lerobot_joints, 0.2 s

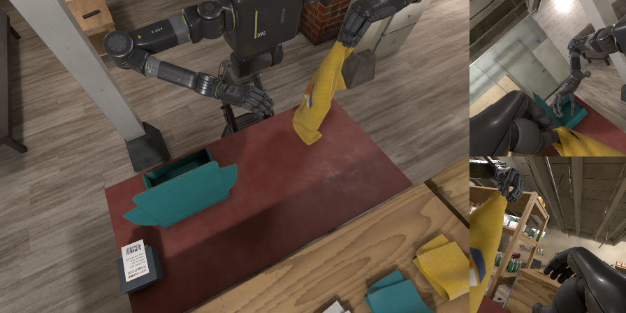R joints 81 93 -103 142 117 23 -28, 381 -197 311, 58 59 -55, 59 15 79, 47, tips 16 16 124, 21 78 125, 4 78 126, -13 78 122, -28 80 109. L joints 103 34 -67 85 138 -76 -40, 406 31 497, -7 -35 -94, 18 92 -35, 0, tips 17 -38 125, 22 -53 126, 2 -49 126, -13 -47 121, -27 -49 110. Torso joints 339. Base. Camera 826 -492 932, -45 17 -88, 44 90 -5
{"right_j1.pos": 80.6, "right_j2.pos": 93.4, "right_j3.pos": -103.0, "right_j4.pos": 141.6, "right_j5.pos": 117.1, "right_j6.pos": 22.8, "right_j7.pos": -28.3, "right_grip.pos": 49, "right_thumb_x.pos": 15.5, "right_thumb_y.pos": 16.1, "right_thumb_z.pos": 124.1, "right_index_x.pos": 21.2, "right_index_y.pos": 78.0, "right_index_z.pos": 125.4, "right_middle_x.pos": 3.7, "right_middle_y.pos": 78.2, "right_middle_z.pos": 125.6, "right_ring_x.pos": -12.5, "right_ring_y.pos": 78.1, "right_ring_z.pos": 121.7, "right_little_x.pos": -27.6, "right_little_y.pos": 80.4, "right_little_z.pos": 109.0, "left_j1.pos": 103.2, "left_j2.pos": 34.5, "left_j3.pos": -67.4, "left_j4.pos": 84.7, "left_j5.pos": 137.8, "left_j6.pos": -76.4, "left_j7.pos": -40.4, "left_grip.pos": 0, "left_thumb_x.pos": 17.0, "left_thumb_y.pos": -38.4, "left_thumb_z.pos": 125.3, "left_index_x.pos": 21.6, "left_index_y.pos": -53.0, "left_index_z.pos": 126.5, "left_middle_x.pos": 1.8, "left_middle_y.pos": -48.8, "left_middle_z.pos": 125.6, "left_ring_x.pos": -12.6, "left_ring_y.pos": -47.1, "left_ring_z.pos": 121.1, "left_little_x.pos": -27.1, "left_little_y.pos": -49.1, "left_little_z.pos": 109.5, "t1.pos": 339.3, "forward.pos": 0.0, "left.pos": 0.0, "turn_left.pos": 0.0}

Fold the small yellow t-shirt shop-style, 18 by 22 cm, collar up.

{"right_j1.pos": 80.6, "right_j2.pos": 93.4, "right_j3.pos": -103.0, "right_j4.pos": 141.6, "right_j5.pos": 117.2, "right_j6.pos": 22.8, "right_j7.pos": -28.4, "right_grip.pos": 49, "right_thumb_x.pos": 15.4, "right_thumb_y.pos": 16.2, "right_thumb_z.pos": 124.1, "right_index_x.pos": 20.6, "right_index_y.pos": 78.2, "right_index_z.pos": 124.7, "right_middle_x.pos": 3.7, "right_middle_y.pos": 78.3, "right_middle_z.pos": 125.6, "right_ring_x.pos": -13.0, "right_ring_y.pos": 77.9, "right_ring_z.pos": 121.4, "right_little_x.pos": -27.0, "right_little_y.pos": 80.3, "right_little_z.pos": 109.3, "left_j1.pos": 102.4, "left_j2.pos": 32.8, "left_j3.pos": -67.0, "left_j4.pos": 83.3, "left_j5.pos": 138.6, "left_j6.pos": -78.8, "left_j7.pos": -42.8, "left_grip.pos": 0, "left_thumb_x.pos": 19.7, "left_thumb_y.pos": -76.7, "left_thumb_z.pos": 105.4, "left_index_x.pos": 18.7, "left_index_y.pos": -29.4, "left_index_z.pos": 115.3, "left_middle_x.pos": 4.8, "left_middle_y.pos": -36.8, "left_middle_z.pos": 119.6, "left_ring_x.pos": -12.6, "left_ring_y.pos": -47.9, "left_ring_z.pos": 121.1, "left_little_x.pos": -27.1, "left_little_y.pos": -49.8, "left_little_z.pos": 109.5, "t1.pos": 339.3, "forward.pos": 0.0, "left.pos": 0.0, "turn_left.pos": 0.0}
